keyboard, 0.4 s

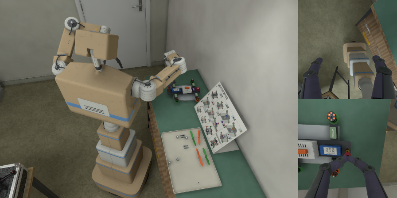R 155 1184 1183, 1 100 1, -100 1 -7, 0, tips 0 -6 146, 0 7 145. L -297 1013 1250, 0 100 0, 94 0 -33, 126, tips 0 75 146, 0 -74 147. Base. Camera 1293, -1 75 66, 100 1 0

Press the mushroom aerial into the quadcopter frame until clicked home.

R> d3 r16 w3 L> d2 w1
